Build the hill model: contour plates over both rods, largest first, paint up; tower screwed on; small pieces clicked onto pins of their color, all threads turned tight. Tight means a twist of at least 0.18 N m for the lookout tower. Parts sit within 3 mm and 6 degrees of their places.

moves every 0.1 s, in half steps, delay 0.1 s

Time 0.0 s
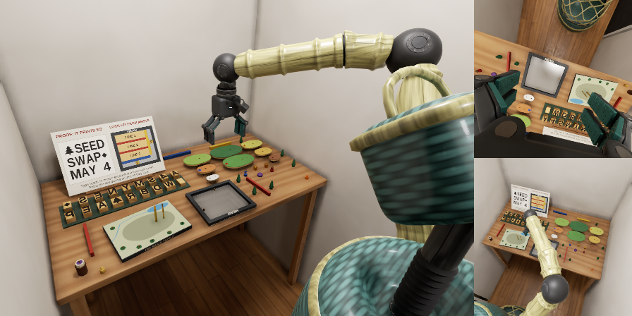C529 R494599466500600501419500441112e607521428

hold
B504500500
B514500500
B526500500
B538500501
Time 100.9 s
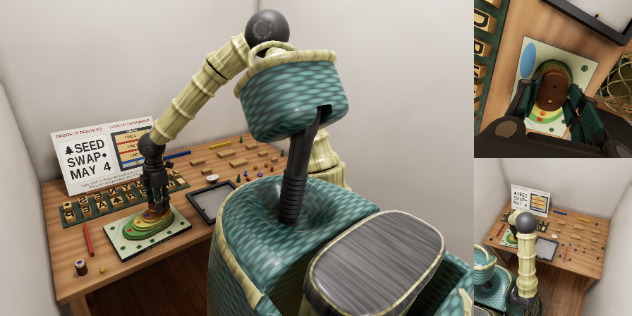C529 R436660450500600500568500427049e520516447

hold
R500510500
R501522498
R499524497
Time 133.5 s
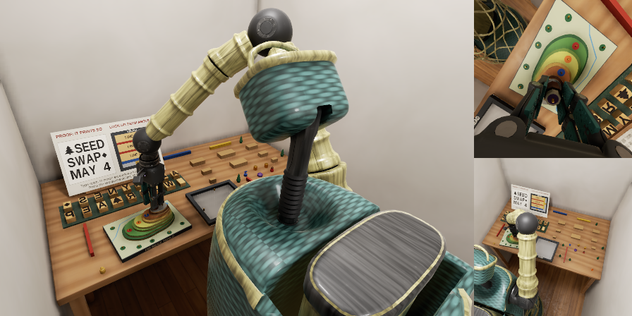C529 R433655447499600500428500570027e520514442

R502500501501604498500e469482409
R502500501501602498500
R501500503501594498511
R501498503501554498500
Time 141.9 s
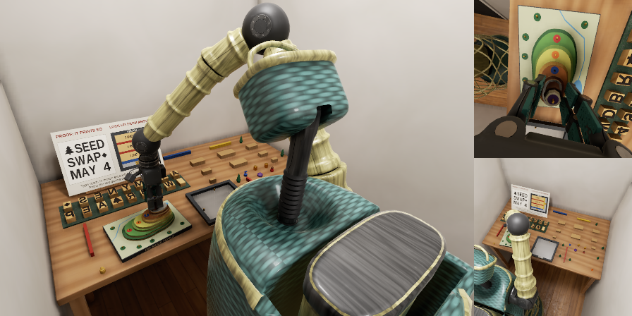C529 R433655447500600500434500576039e520514442

R500498500500394500500e529532595
R498498499500396500500
R500502500500396500500e524542592
R500502500500394500500
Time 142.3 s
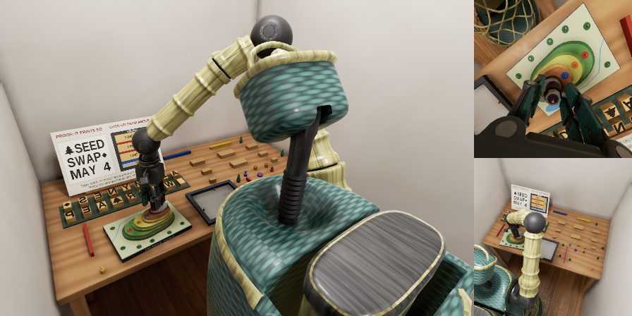C529 R433655447500600500400500506039e526522462

R500500500500396500500e520550583
R498500499500396500500
R500500500500396500500e517556576
R500500500500396500500
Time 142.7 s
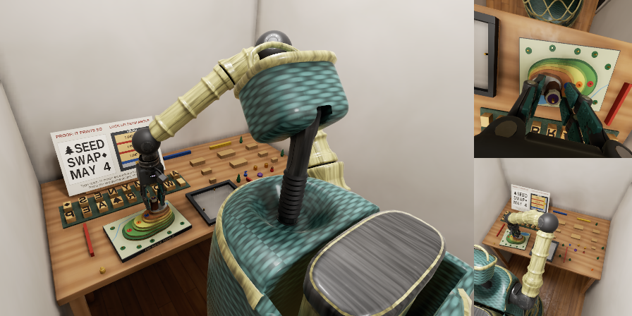C529 R433655448500600501420500441039e529530475

R501502498500396500500e512556564
R499502497500394500500
R498500499500394500500e509558553
R500500500500396500500
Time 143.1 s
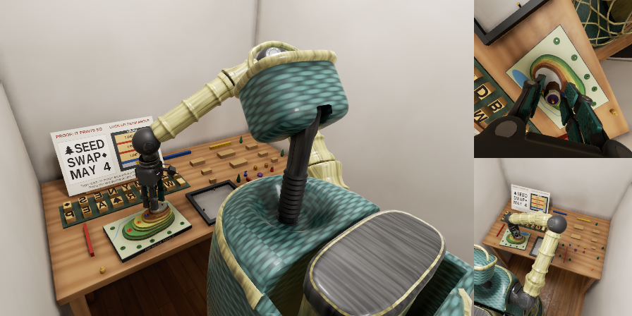C529 R433655448500600501486501401039e532542489

R500500500500396500500e507554545
R499500497500394500500
R498502499500394500500e502552538
R500502500500394500500
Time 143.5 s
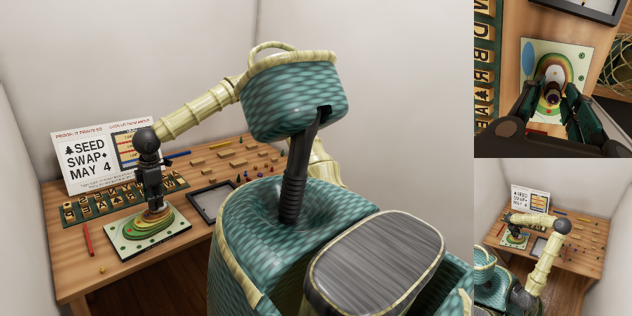C529 R433655447500600501561501421039e533553498

R500500500500396500500e503550531
R501500498500396500500
R501500498500394500500e500546525
R500500500500394500500e500548525
